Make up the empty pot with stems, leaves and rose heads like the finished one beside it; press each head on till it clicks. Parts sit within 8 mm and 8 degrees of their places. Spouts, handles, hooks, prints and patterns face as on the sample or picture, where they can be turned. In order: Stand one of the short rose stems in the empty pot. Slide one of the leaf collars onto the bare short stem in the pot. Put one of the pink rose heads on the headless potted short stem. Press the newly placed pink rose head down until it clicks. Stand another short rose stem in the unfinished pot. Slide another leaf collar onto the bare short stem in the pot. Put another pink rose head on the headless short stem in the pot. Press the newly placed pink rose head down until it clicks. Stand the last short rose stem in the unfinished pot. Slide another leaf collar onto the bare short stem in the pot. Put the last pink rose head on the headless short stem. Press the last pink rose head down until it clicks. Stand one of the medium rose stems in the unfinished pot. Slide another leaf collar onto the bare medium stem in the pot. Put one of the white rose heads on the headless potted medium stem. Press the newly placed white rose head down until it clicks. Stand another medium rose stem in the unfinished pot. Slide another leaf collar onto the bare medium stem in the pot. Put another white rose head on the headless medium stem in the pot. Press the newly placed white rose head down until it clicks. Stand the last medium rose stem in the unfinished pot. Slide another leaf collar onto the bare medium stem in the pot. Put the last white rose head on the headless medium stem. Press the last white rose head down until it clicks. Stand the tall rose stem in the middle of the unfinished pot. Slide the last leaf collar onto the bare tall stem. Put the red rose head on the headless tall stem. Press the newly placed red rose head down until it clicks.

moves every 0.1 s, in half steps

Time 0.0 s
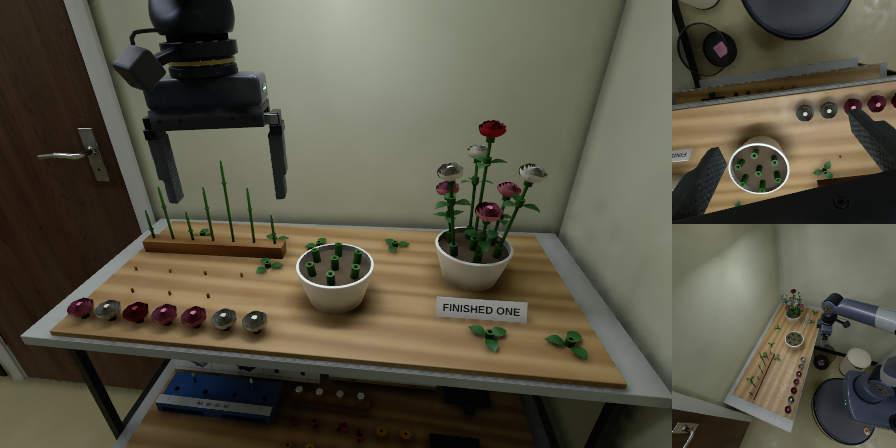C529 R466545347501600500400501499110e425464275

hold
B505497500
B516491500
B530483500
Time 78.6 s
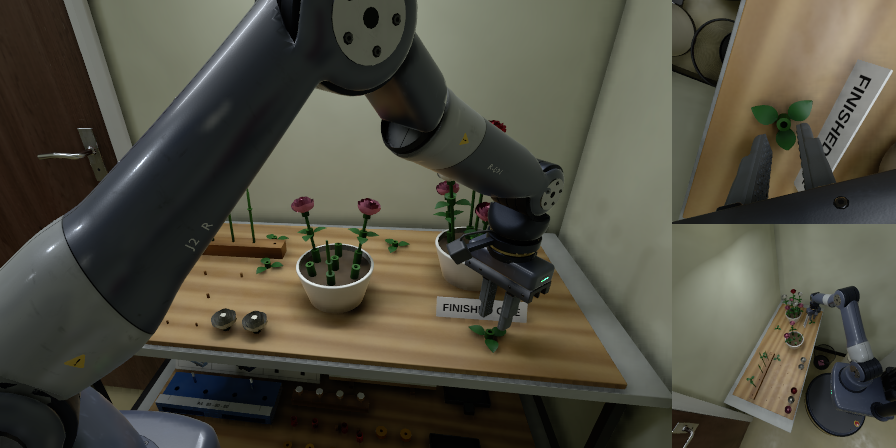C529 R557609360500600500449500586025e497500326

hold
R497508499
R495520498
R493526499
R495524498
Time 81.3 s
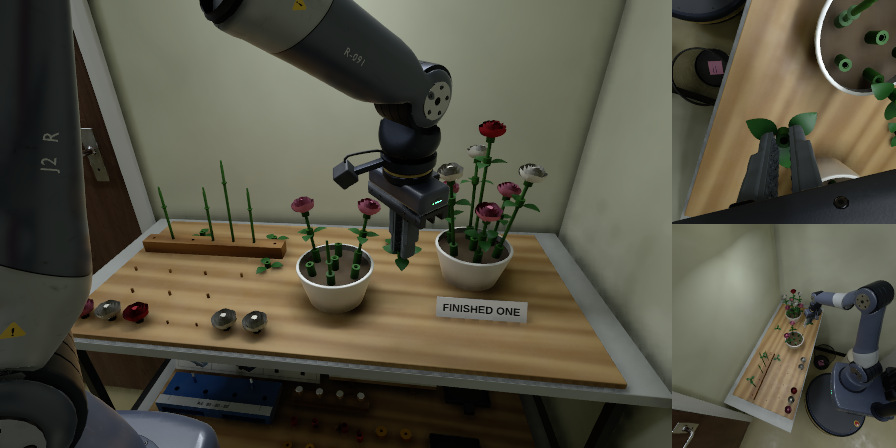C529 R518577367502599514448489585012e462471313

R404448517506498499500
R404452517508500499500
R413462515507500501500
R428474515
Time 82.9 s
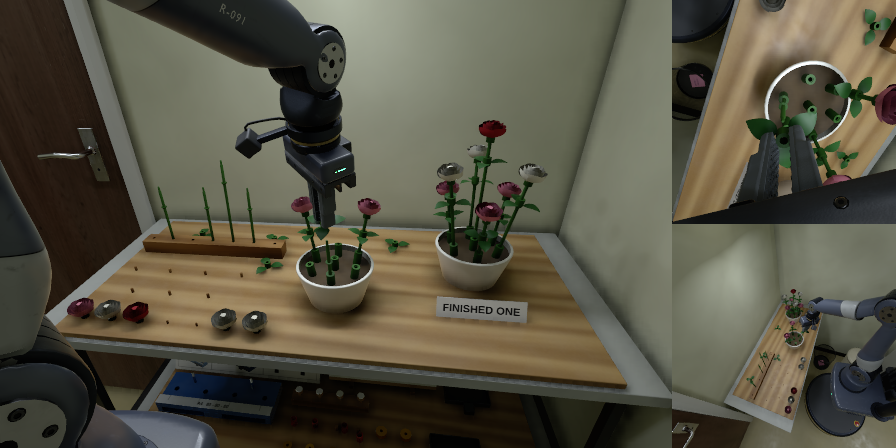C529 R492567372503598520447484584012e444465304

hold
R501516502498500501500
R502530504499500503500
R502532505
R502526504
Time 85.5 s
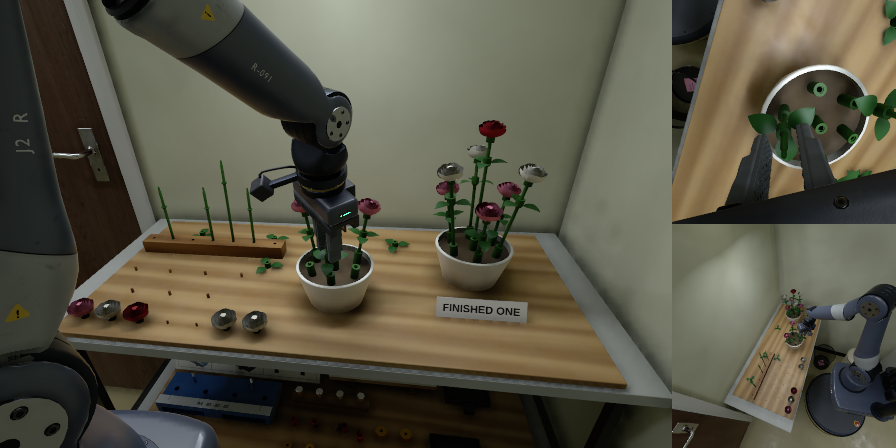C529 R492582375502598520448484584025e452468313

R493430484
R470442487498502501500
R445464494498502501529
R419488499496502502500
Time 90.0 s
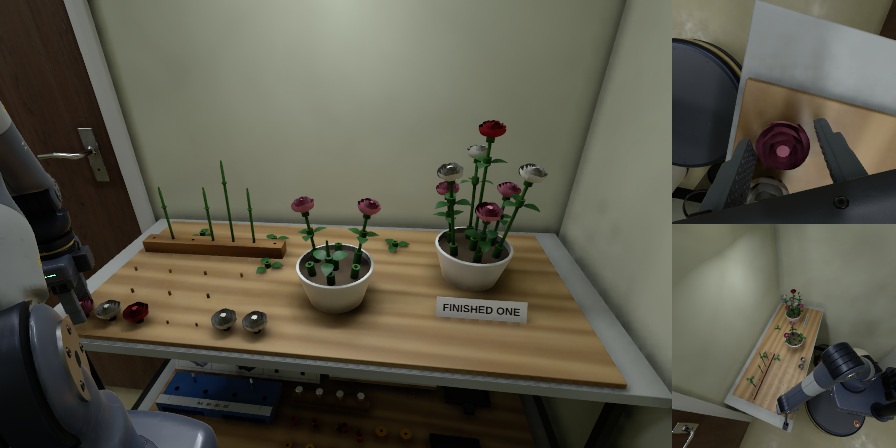C529 R376615380500600500461500592054e402485340

R502498499500500500478
hold
hold
hold
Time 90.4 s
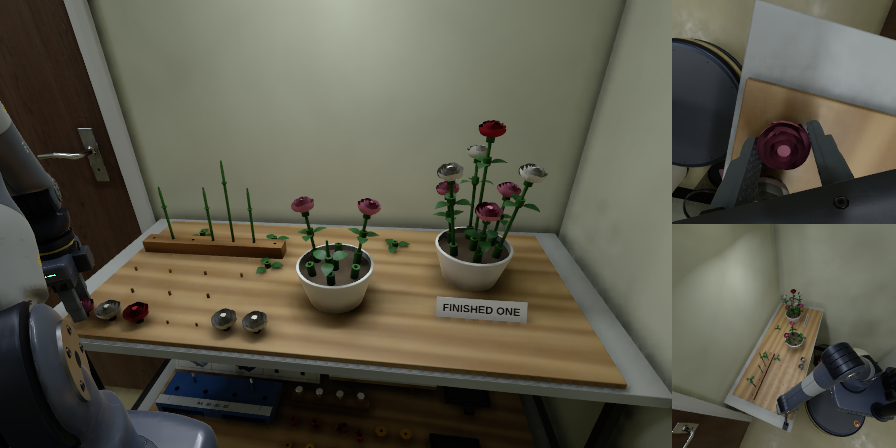C529 R376615380500600500461500592041e402485340

hold
hold
hold
hold
hold
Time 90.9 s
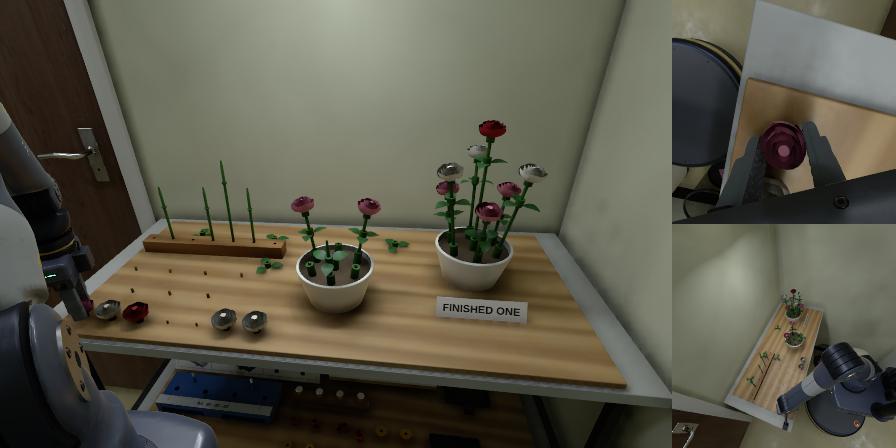C529 R376615380500600500461500592034e402485340

R502478499
R504456498
R518438496502502499500
R539432494502504499500
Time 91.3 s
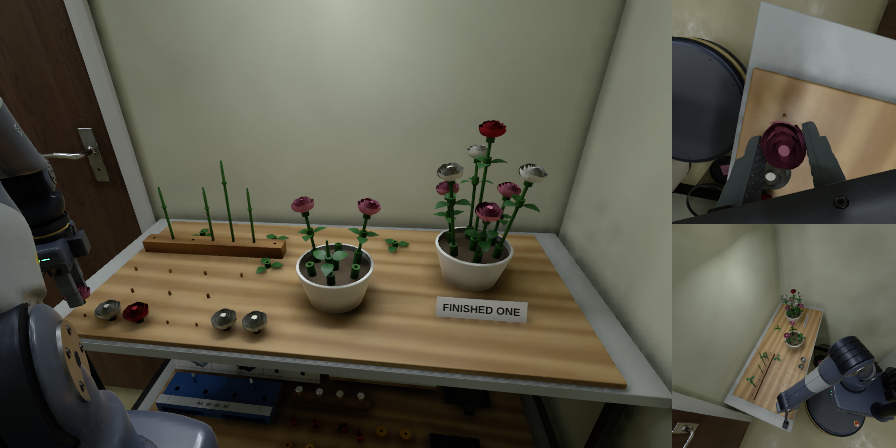C529 R378605380500600501462500592034e406481336

R567432492503510501500
R590440490504514500500
R601448490504516500500
R603454491504518500500
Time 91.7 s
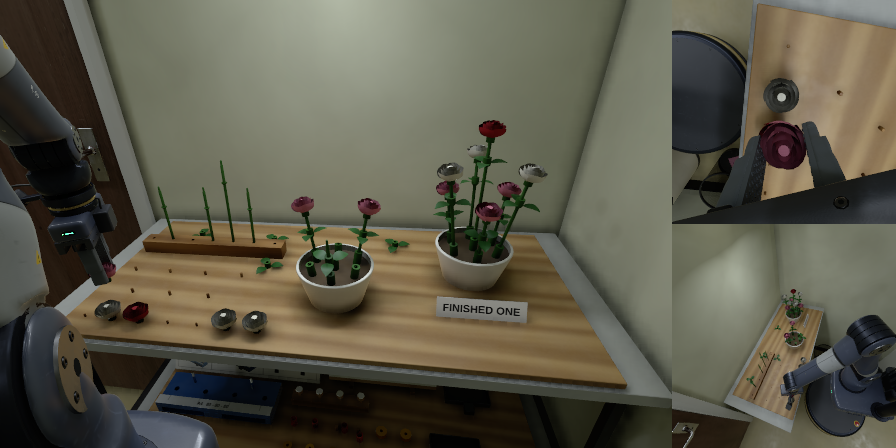C529 R397592378500600504471496596034e419472324

R603460491506518499500
R607462489505520498500
R607464489505520498500
R608464491506518499500
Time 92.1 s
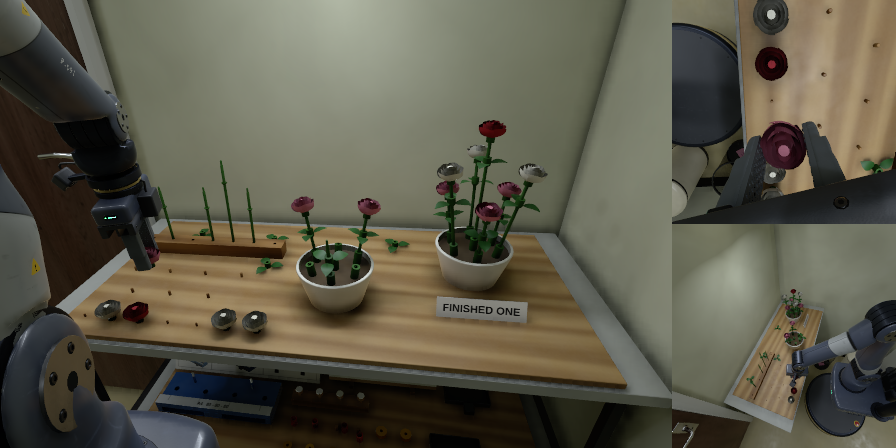C529 R420584376501600508485492599034e429467313

R608464491504518500500
R608464491504518500500
R608464491506520499500
R607464489506520499500
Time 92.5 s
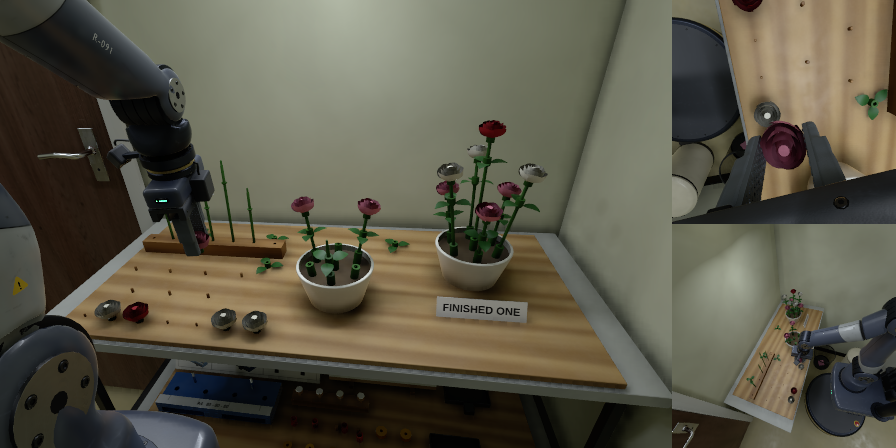C529 R440577375501599512498488599034e435465302

R606464492506518499500
R607464494505518502500
R606464492505518502500
R610464492506518499500
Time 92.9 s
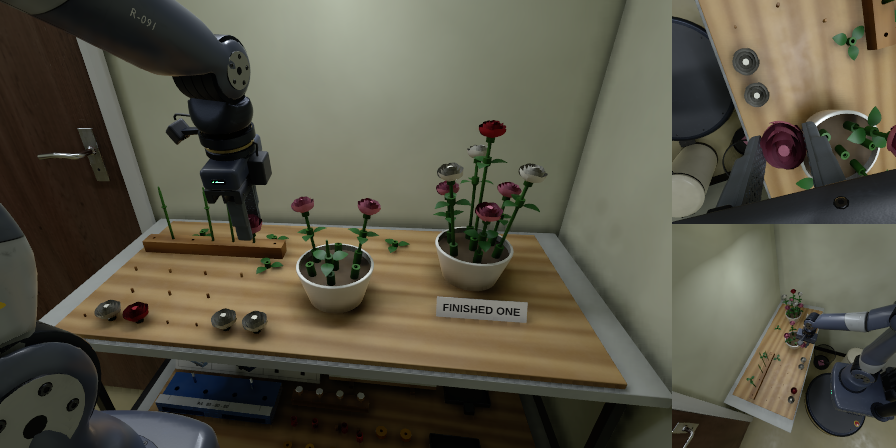C529 R466568372501599517513483598034e437464297

R610468492506518499500
R609472493505518502500
R597480496503512501500
R582490498502508499500
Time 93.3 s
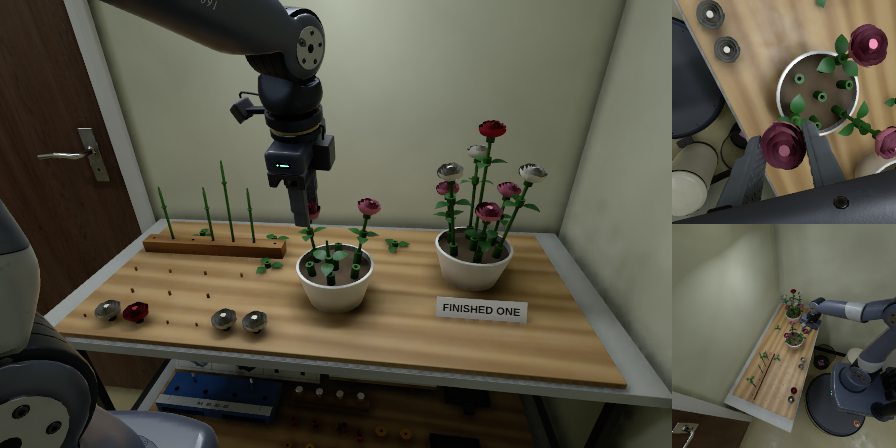C529 R485563370502598519523481595034e440464299

R552504503
R526516504
hold
R503504501
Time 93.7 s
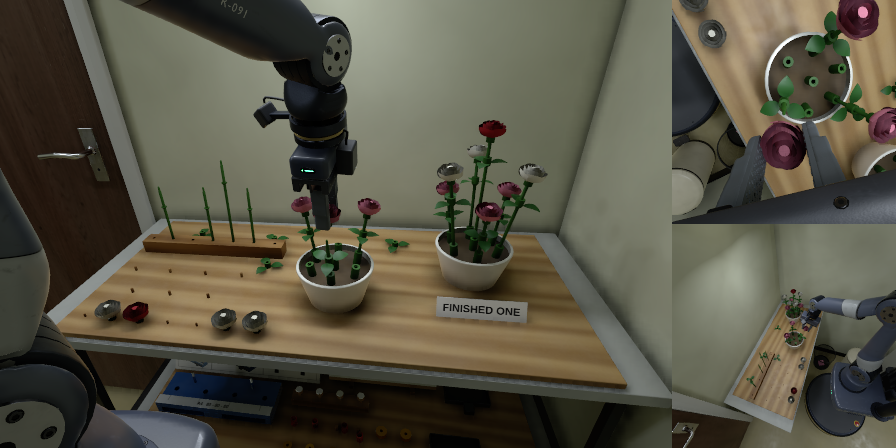C529 R493565371502598520525480595034e444465303

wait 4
R497500499
hold
hold
hold
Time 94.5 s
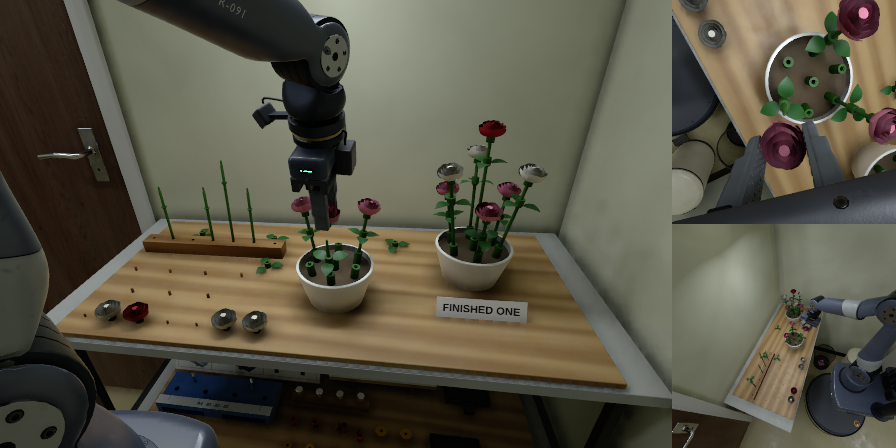C529 R493565371503598520525480595034e444465302

R496514506
R494530511
R496534511
R499532507
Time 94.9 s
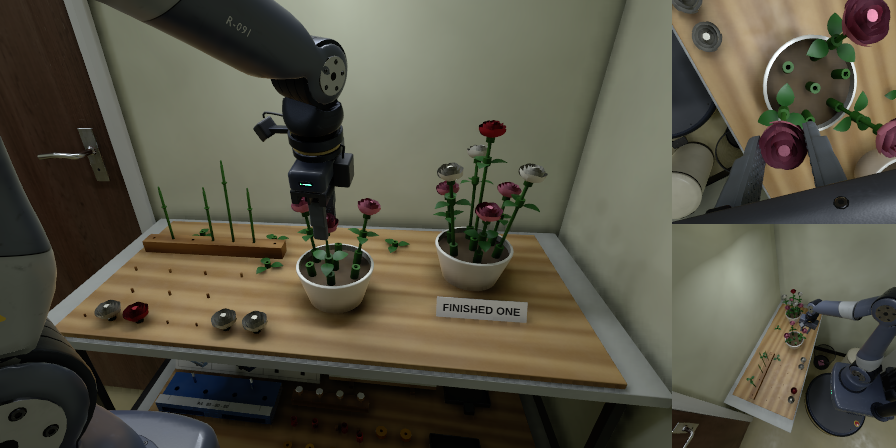C529 R492571373503598520525480595036e446466305

R500524504
R501516502
hold
hold
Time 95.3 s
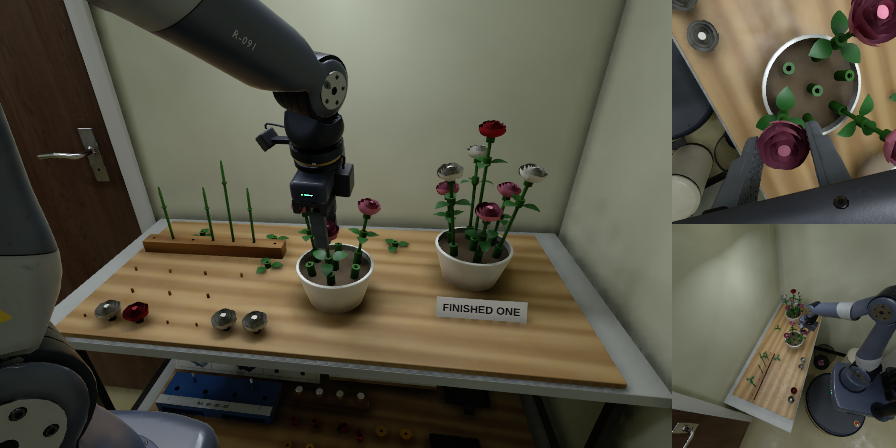C529 R492574373503598520525480595039e447466308

R500500500500500500492
hold
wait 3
R500502500500500500506
R500506500500500500510
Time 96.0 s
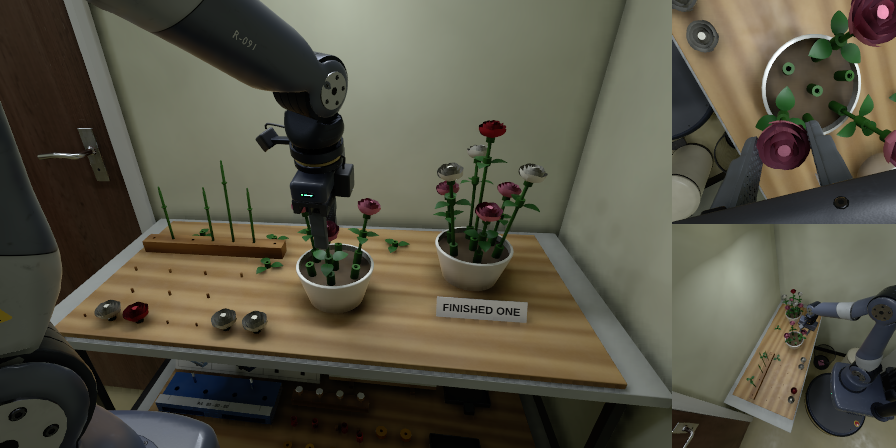C529 R492574374503598520525480595040e448466308

R500506500500500500509
R500500500
R499490498
R500480496
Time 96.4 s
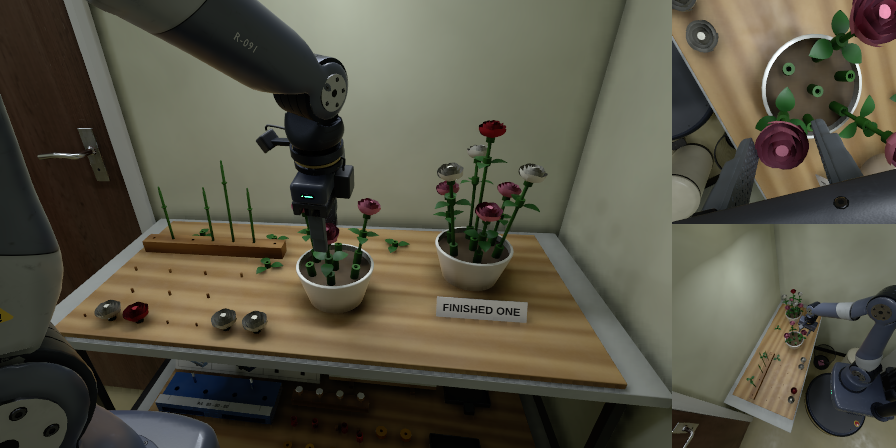C529 R492574374503598520525480595049e448466308

R499474494
R499472494
R499478494
R500488496
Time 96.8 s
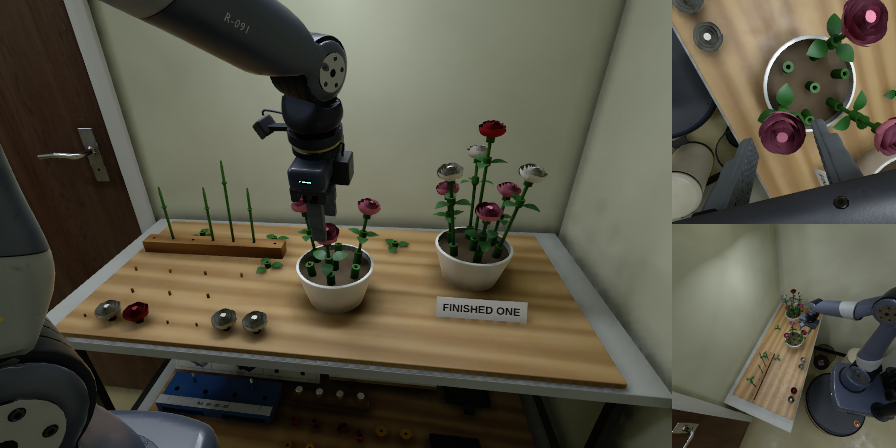C529 R492569372503598520525480595049e445466305

hold
hold
R500500500500500500463
hold
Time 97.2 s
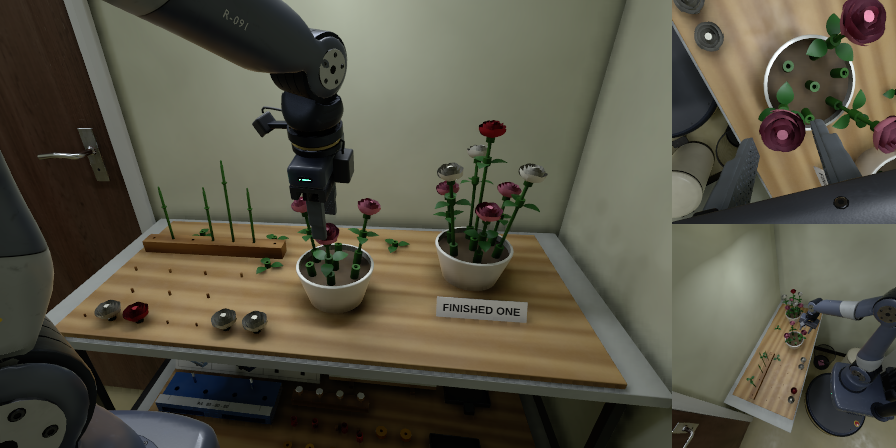C529 R492569372503598520525480595043e445466304

hold
hold
hold
hold
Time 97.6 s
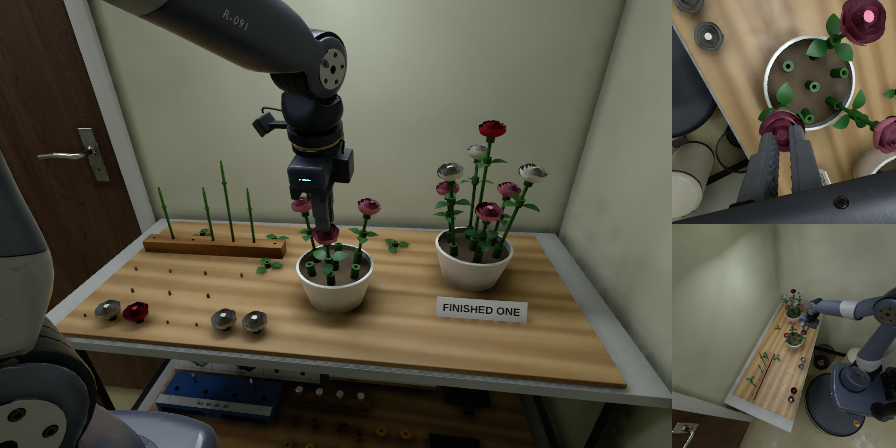C529 R492569372503598520525480595012e445466304

R500502500
R500504500
R498506501
R498508501
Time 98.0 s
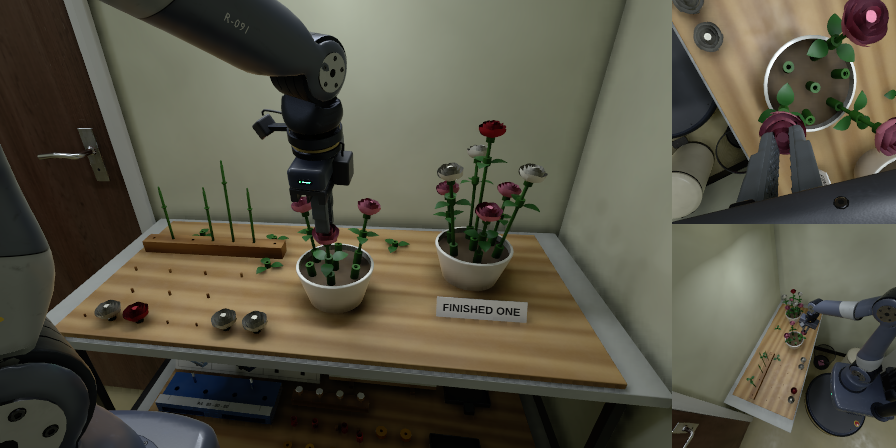C529 R491570373503598520525480595012e445466305

R501510502
R501512502
R501514502
R501514502
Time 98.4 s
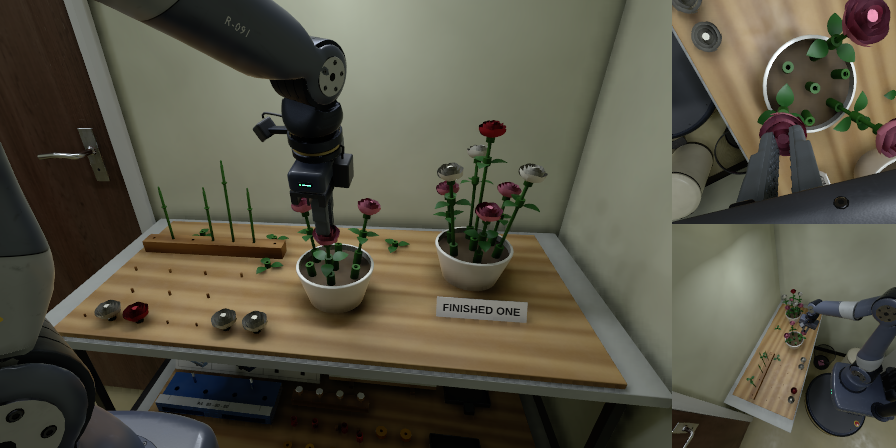C529 R492570373503598520525480595012e446466306

hold
hold
R499494498
R494474496
R478458505
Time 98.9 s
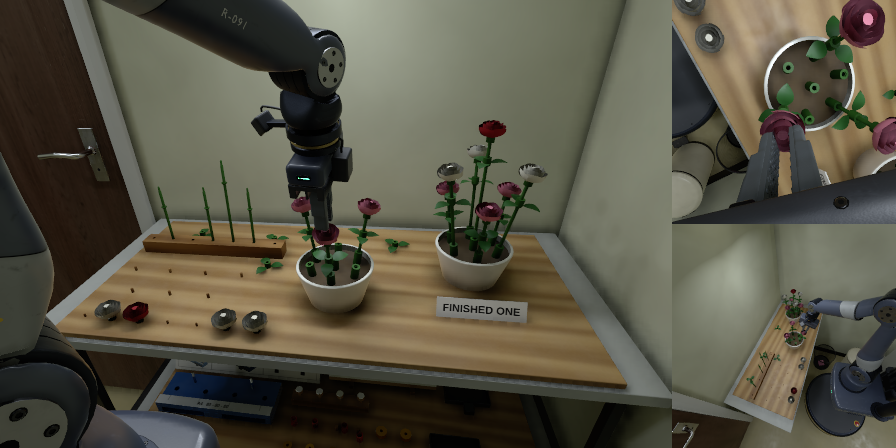C529 R491568373503598520525480595012e445466304

R456454520498498501510
R432466539496496500500
R415480555496494500500
R410492562496492500500
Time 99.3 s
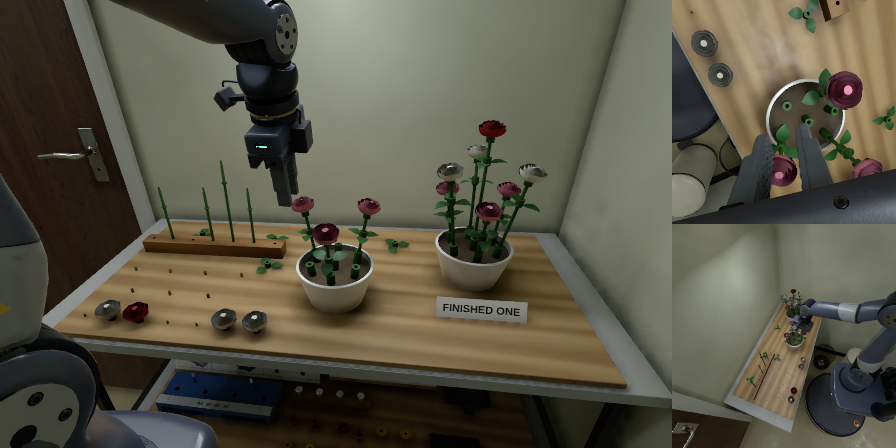C529 R478561381503598518522482596022e441465303

R408498563494492501500
R408502563494492501500
R410506562494492501500
R410506564494492501500
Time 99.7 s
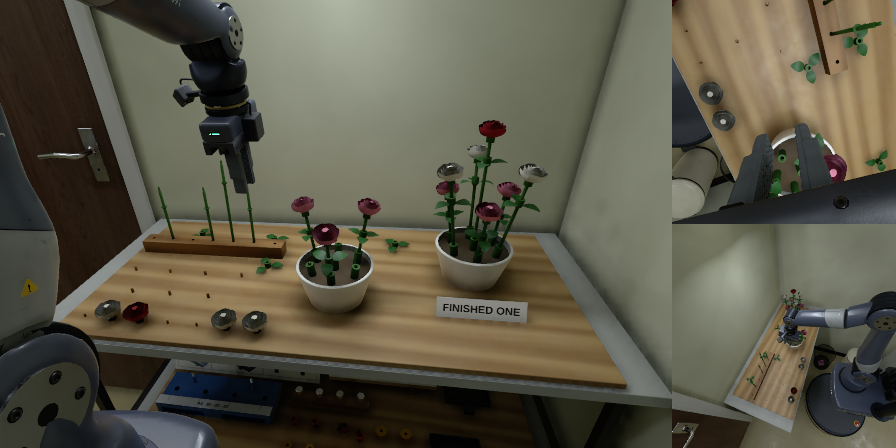C529 R455562396502599512516488598022e439466312

R410506564495492502500
R409506565495492502500
R409506565494490501500
R410506564496490500500
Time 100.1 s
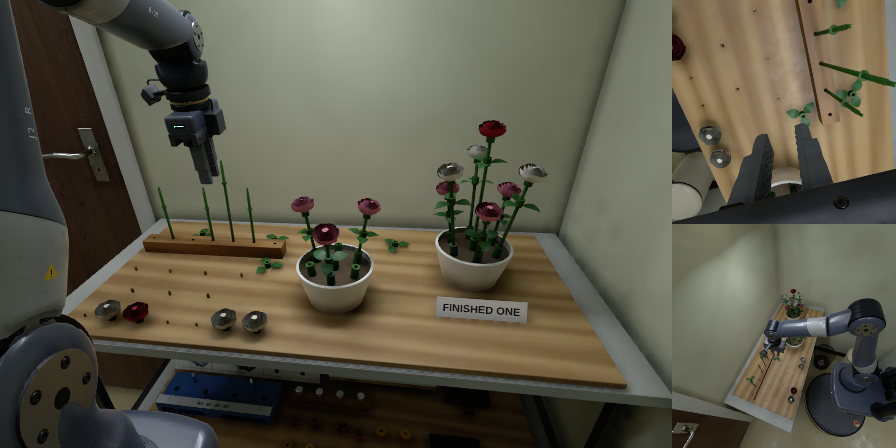C529 R435563411501600507509493599022e435471326

R410506562496492502500
R410506562495492502500
R410508564495492502500
R410510564495492502500
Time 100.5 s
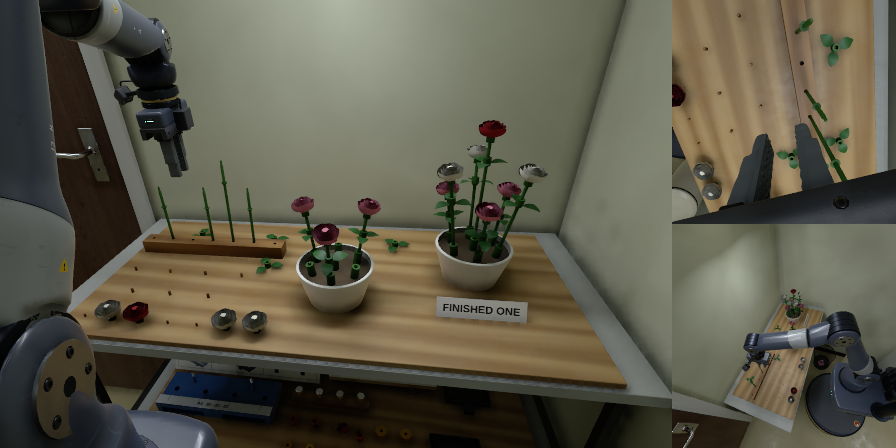C529 R416565425500600503503497600022e428479341

R413512561494492501500
R421518557496494502500
R434522547498496501500
R457524530
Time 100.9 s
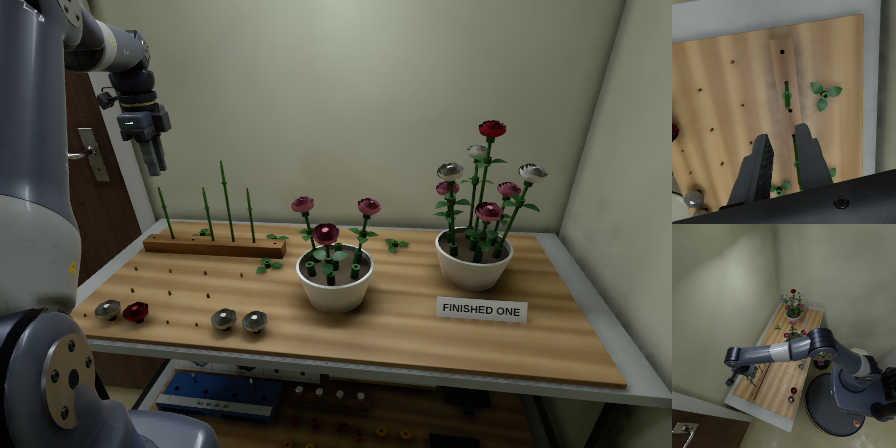C529 R399570437500600499499501600022e419492355

R480524513
R496512502
hold
hold
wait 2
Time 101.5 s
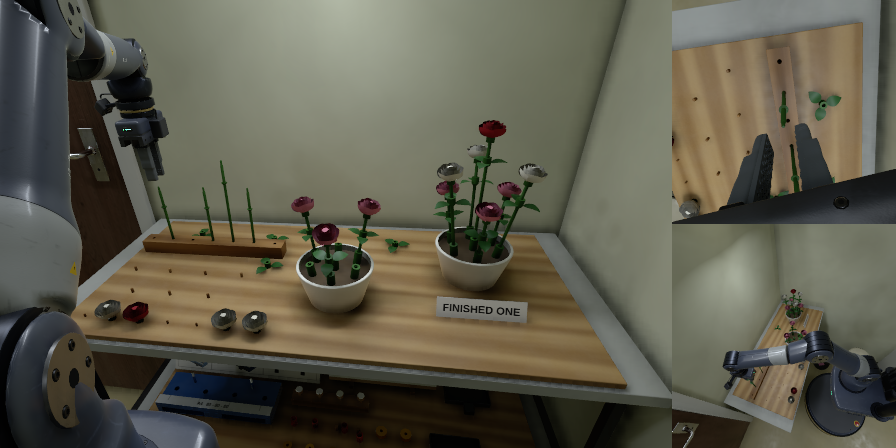C529 R398572438500600500499500600022e418494357

R504498498
R505498498
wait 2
R501498497
hold
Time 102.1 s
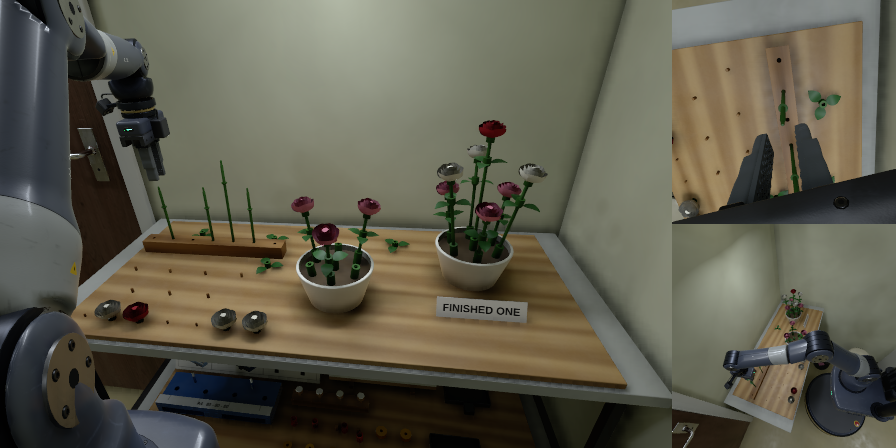C529 R398572438500600500499500600022e418494357

R498508496
R495526498
R493540499
R496546500
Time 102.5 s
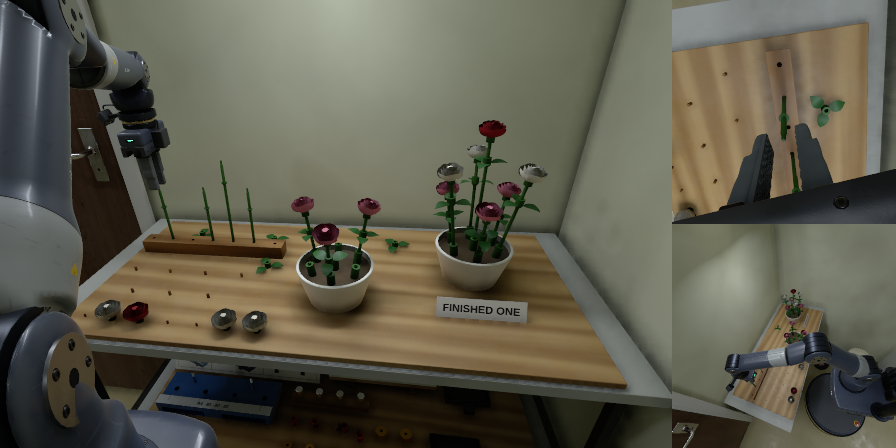C529 R397577438500600500499500600022e417496358

R499538498
R501528497
R503514497
hold
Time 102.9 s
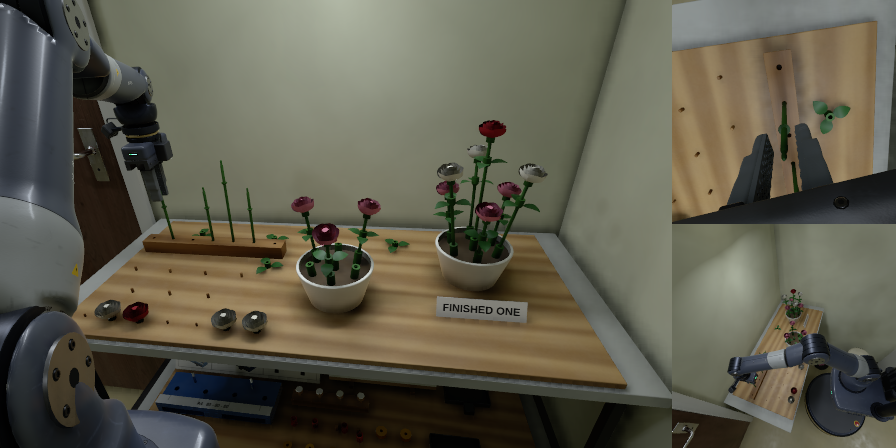C529 R397584438500600500499500600022e417497359

hold
R502496499500500500478
hold
hold
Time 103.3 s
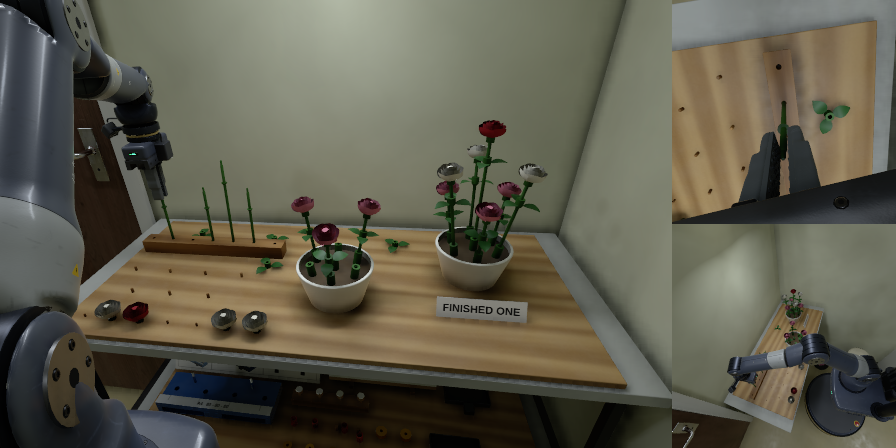C529 R397584438500600500499500600006e417498359

R501498497
hold
hold
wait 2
R501480497
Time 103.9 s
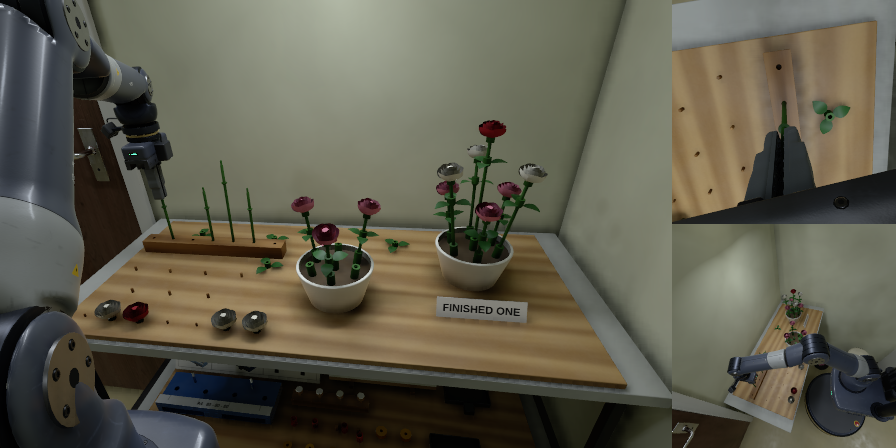C529 R397584438500600500499500600004e417498359

R501458497
R503430497
R506412495
R526410490
